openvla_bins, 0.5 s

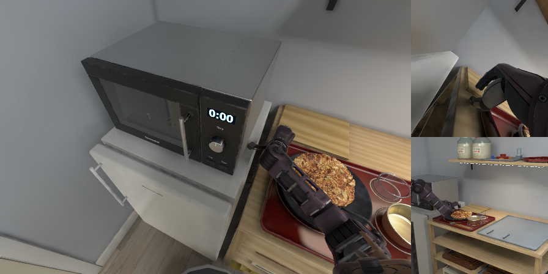R 288 -3 723, 29 14 95, 47 -88 -2, 22, tips 14 20 103, 15 54 105, 4 56 105, -10 55 101, -24 55 92. Base. Head -10 48. Camera 1382, 0 -66 -75

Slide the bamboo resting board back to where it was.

139 77 142 124 104 119 176 127 124 128 130 137 128 127 136 128 128 137 128 129 137 128 128 128 128 128 128
